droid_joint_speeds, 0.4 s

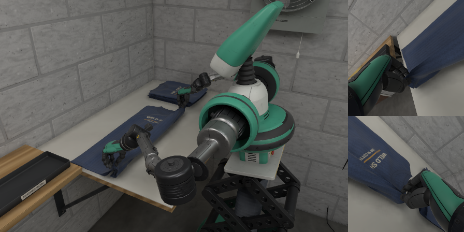R joints 73 90 -77 132 -139 52 -121, 474 -310 870, 13 -4 -99, 99 0 13, 0, tips 17 40 124, 21 56 127, 2 52 126, -13 47 122, -28 49 109. L joints 37 87 -41 132 40 -55 59, 474 300 871, 14 5 -99, -99 0 -14, 0, tips 16 -42 123, 19 -59 125, 2 -55 125, -13 -50 122, -27 -52 109. Torso joints 207. Base. Camera -143 984 1563, 40 -79 -47, -89 -46 1

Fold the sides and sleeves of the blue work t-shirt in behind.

[0.19, -0.24, 0.21, -0.27, 0.43, 0.27, -0.36, 1.00, 0.000, 0.000, 0.000, 0.000, 0.000, 0.000, 0.000, 0.000, 0.000, 0.000, 0.000, 0.000, 0.000, 0.000, 0.000, 0.31, -0.37, 0.18, -0.27, 0.38, -0.40, -0.48, 1.00, 0.000, 0.000, 0.000, 0.000, 0.000, 0.000, 0.000, 0.000, 0.000, 0.000, 0.000, 0.000, 0.000, 0.000, 0.000, 0.000, 0.000, 0.000, 0.000]
